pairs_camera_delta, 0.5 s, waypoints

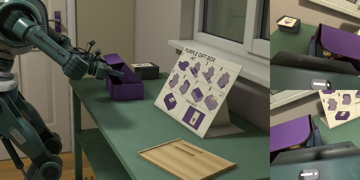R -63 -73 1845, 95 21 22, 14 32 -94, 2. L -109 -131 2047, 94 19 29, 24 25 -94, 2. Base. Camera 581, 2 -96 -28

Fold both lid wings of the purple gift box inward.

R: position x=-1 y=+0 z=+5 rotation rx=-1.4 ry=-0.9 rz=-0.6 grip=+13 | L: position x=+0 y=+2 z=-6 rotation rx=+0.5 ry=+1.4 rz=+1.0 grip=-2
